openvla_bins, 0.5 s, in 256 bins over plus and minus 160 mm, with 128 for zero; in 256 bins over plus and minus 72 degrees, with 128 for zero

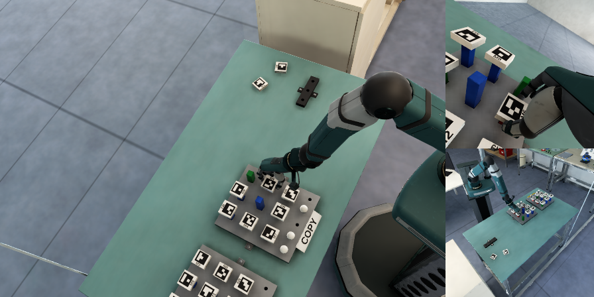R 160 114 1331, 2 64 77, -84 -40 36, 27, tips 15 18 125, 15 74 126, 7 44 63. Base. Camera 1322, -15 -45 -88

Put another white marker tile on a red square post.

129 132 135 128 128 128 31 128 126 128 128 130 128 128 128 128 128 128 128
